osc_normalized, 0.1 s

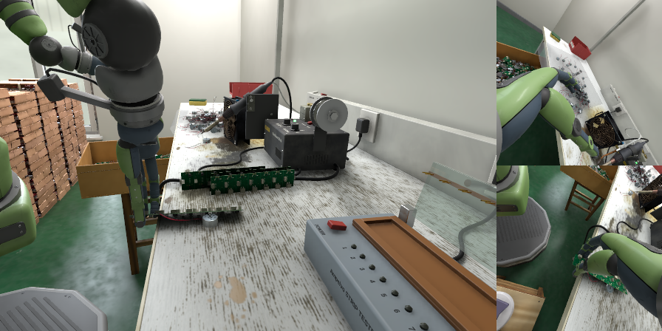R 192 -488 25, -20 -21 -96, 70 65 -29, 44, tips 18 52 145, 23 110 144, 7 110 144. L 564 -33 195, 52 -80 -29, -81 -57 12, 118, tips 15 27 141, 23 -110 144, 6 -110 144. Camera -37 -829 246, 78 53 -33, 56 -83 2

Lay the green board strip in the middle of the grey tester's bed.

[0.000, 0.000, 0.000, 0.000, 0.000, 0.000, 0.45, 0.000, 0.000, 0.000, 0.003, -0.044, 0.006, 0.000, -0.044, 0.003, 0.000, 0.000, 0.000, 0.000, 0.000, 0.000, -1.00, 0.000, 0.000, 0.000, 0.000, 0.000, 0.000, 0.000, 0.000, 0.000]
